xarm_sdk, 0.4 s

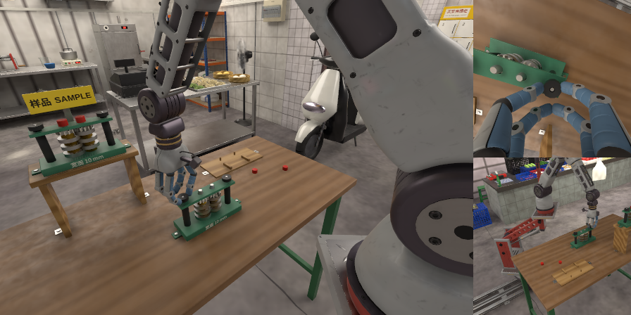R 689 -273 125, 0 -1 -100, 47 88 -1, 23, tips 18 -19 146, 18 20 146, -18 6 141, -18 -6 141. Base. Camera 501 223 516, 5 -87 -49, -100 -5 -2
arm.set_servo_cartesian([689.2, -272.7, 124.7, -179.7, 0.2, 151.9])
arm.set_gripper_position(155)
arm.move_thumb(18.4, -19.0, 146.0)
arm.move_index(18.4, 20.1, 145.8)
arm.move_middle(-18.4, 5.7, 141.3)
arm.move_ring(-18.4, -5.9, 141.2)
base.move(0.0, 0.0, 0.0)

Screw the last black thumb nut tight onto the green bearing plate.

arm.set_servo_cartesian([676.3, -281.4, 123.9, -179.7, 0.7, 97.0])
arm.set_gripper_position(57)
arm.move_thumb(18.2, -7.9, 142.0)
arm.move_index(18.4, 1.3, 139.0)
arm.move_middle(-18.4, 2.8, 140.4)
arm.move_ring(-18.4, -3.0, 140.3)
